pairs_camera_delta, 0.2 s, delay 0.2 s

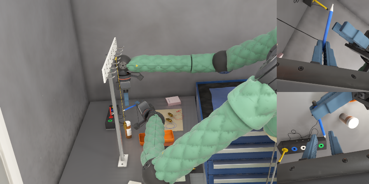R -61 53 1959, 8 94 32, 10 31 -94, 28. L -4 64 1966, -41 -36 84, -39 -76 -52, 6. Base. Camera 1055, -10 -89 -44

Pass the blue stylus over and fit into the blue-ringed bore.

R: position x=+0 y=-62 z=+63 rotation rx=-0.6 ry=+2.9 rz=+14.5 | L: position x=-33 y=-29 z=+28 rotation rx=+5.2 ry=+0.0 rz=-13.3 grip=-6 | base forward=+0 left=+0 turn_left=+0.0
